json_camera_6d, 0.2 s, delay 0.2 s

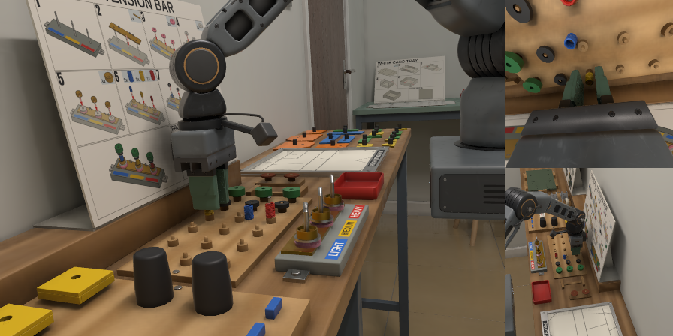R -60 44 678, 9 98 20, -36 22 -91, 22. Camera 202, -8 -98 -19
{"arm": {"position": [-0.060, 0.044, 0.678], "rotation": [0.929, -0.007, -0.371, -0.361, 0.216, -0.907], "gripper": 0.022}}

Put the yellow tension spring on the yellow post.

{"arm": {"position": [-0.060, 0.049, 0.679], "rotation": [0.927, -0.008, -0.375, -0.364, 0.212, -0.907], "gripper": 0.008}}
